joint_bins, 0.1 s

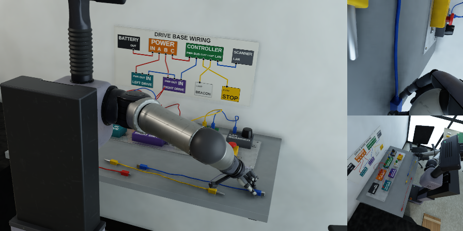R joints 85 121 57 121 3 37 -146, 282 -526 15, -1 -69 -72, 100 6 -7, 13, tips 13 21 105, 13 57 106, 6 36 62, -8 34 55. Torso joints 775. Base. Camera -863 -573 735, 88 28 -38, 32 -95 5

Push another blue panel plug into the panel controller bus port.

128 128 128 128 128 128 128 36 128 130 128 128 126 128 128 128 128 128 128 128 128 128 128 128
